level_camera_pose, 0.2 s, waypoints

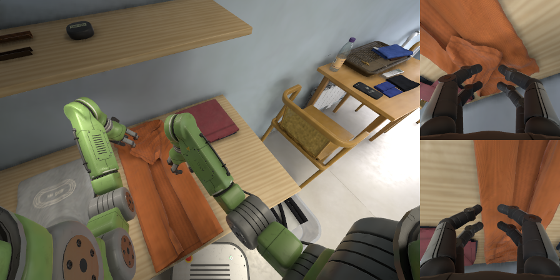R -105 637 329, -10 99 4, -86 -6 -50, 26, tips 18 -21 147, 18 21 146, -18 21 147, -18 -21 146. L -357 637 448, 13 96 24, -97 8 22, 28, tips 18 22 146, 18 -22 147, -18 -22 147, -18 22 147. Base. Head 0 54. Camera 748, 0 81 58, 100 0 0
R474659332490599504414494450026t500500500i500500500m500500500r500500500 L411659362513596524403508522028t500500500i500500500m500500500r500500500 B500500500 E500500

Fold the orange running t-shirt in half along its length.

R474659332490599504414494449026t500499500
